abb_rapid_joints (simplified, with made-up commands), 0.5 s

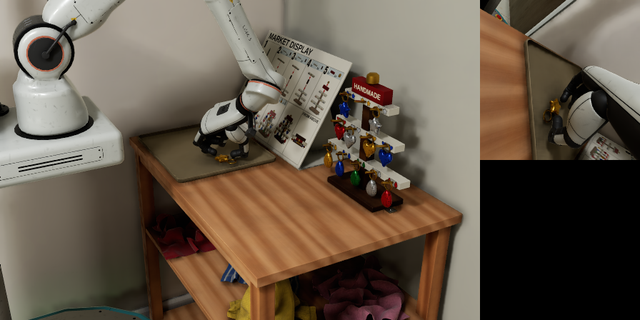R joints 7 49 105 -114 -70 11, 522 96 15, 26 31 -91, -73 68 2, 21, tips 23 37 155, 24 96 156, 9 61 105, -14 57 94, -30 56 85. Torso joints 567. Camera -146 -1335 726, 41 81 -42, 89 -45 -1
MoveAbsJ [6.8,48.7,105.1,-114.2,-69.7,10.8], v10, fine, tool0;
g_MoveTo 20.9;
Set_thumb [23.5,36.7,154.8];
Set_index [23.9,96.4,156.5];
Set_middle [8.6,61.5,105.1];
Set_ring [-13.9,57.2,93.7];
Set_little [-30.5,55.5,84.6];
Set_torso [567.4];

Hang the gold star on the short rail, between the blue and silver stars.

MoveAbsJ [6.7,49.8,104.8,-114.0,-68.9,9.8], v20, fine, tool0;
Set_thumb [23.4,36.8,154.8];
Set_index [23.9,96.1,156.5];
Set_middle [8.6,61.5,105.3];
Set_ring [-14.1,57.8,92.9];
Set_little [-30.2,55.6,84.6];
